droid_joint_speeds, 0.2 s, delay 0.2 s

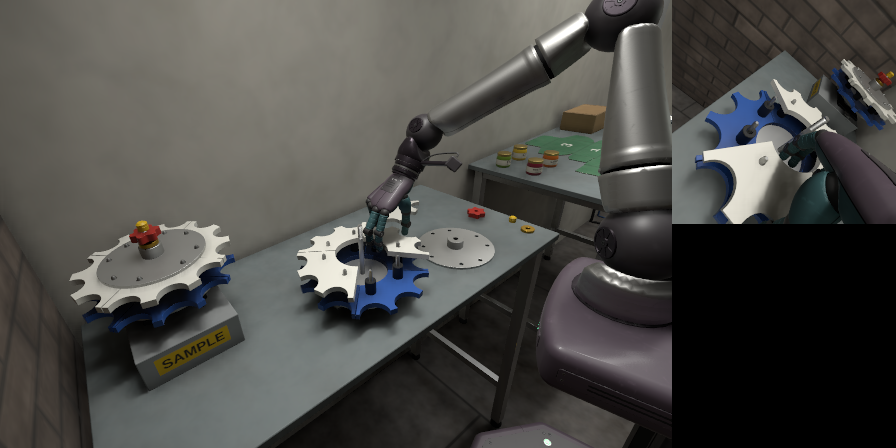R joints 56 33 57 107 12 46 -89, 474 28 958, 1 -1 -100, 26 96 0, 71, tips 15 3 125, 24 90 126, 6 89 125, -10 42 58, -22 41 52. Torso joints 645. Base. Camera 128 619 1374, 57 -67 -48, -79 -61 -8

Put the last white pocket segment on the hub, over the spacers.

[0.16, -0.19, -0.07, -0.11, 0.16, -0.02, 0.28, 0.27, 0.000, 0.000, 0.000, 0.000, 0.000, 0.000, 0.000, 0.000, 0.000, 0.000, 0.001, 0.005, -0.004, 0.007, -0.001, 0.000, 0.000, 0.000, 0.00]
